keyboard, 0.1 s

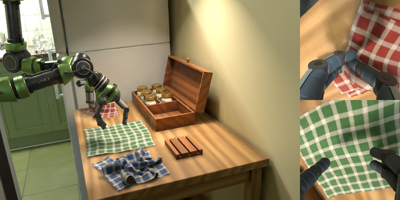R -169 444 1047, 8 100 0, -100 8 -3, 63, tips 0 -41 145, 12 39 147, -12 39 147. L -297 484 1346, -1 100 -3, 40 3 92, 0, tips 0 3 145, 12 2 145, -12 -8 148. Base. Camera 522, -2 33 94, 100 7 0

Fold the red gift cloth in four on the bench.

L> f1 e1
